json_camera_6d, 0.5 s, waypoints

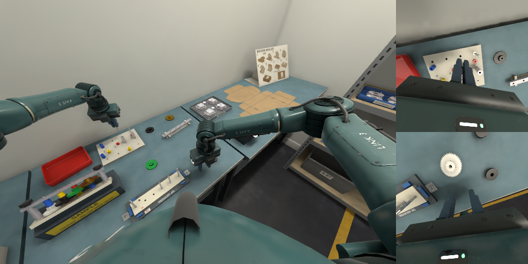R 28 149 572, 0 72 70, 89 -32 33, 33. L -420 -38 667, -7 53 85, 96 -19 20, 4. Base. Camera 544, 0 -72 -70
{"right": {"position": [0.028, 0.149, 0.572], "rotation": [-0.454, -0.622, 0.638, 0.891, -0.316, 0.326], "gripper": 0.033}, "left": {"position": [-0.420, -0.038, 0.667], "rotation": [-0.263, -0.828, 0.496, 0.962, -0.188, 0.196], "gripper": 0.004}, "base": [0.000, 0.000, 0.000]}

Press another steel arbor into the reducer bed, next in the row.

{"right": {"position": [0.028, 0.149, 0.572], "rotation": [-0.454, -0.622, 0.638, 0.891, -0.316, 0.326], "gripper": 0.033}, "left": {"position": [-0.296, 0.045, 0.532], "rotation": [-0.241, -0.826, 0.509, 0.968, -0.169, 0.185], "gripper": 0.000}, "base": [0.000, 0.000, 0.000]}
